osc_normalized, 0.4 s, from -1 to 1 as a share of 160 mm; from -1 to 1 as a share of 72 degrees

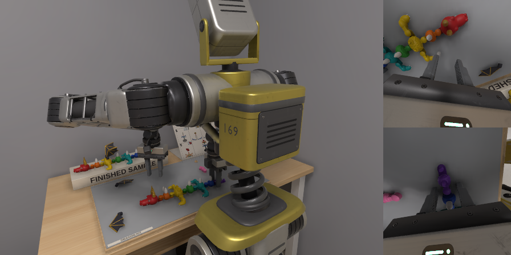R 283 -126 25, 0 1 -100, -99 11 0, 43. L 365 115 104, 0 0 -100, 71 71 0, 38. Base. Camera -405 377 516, 83 -48 -27, -51 -86 -4

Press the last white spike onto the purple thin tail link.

[0.009, -0.008, 0.230, 0.000, 0.000, 0.008, 0.22, -0.003, -0.182, -0.175, 0.000, 0.000, 0.000, 0.30, 0.000, 0.000, 0.000]
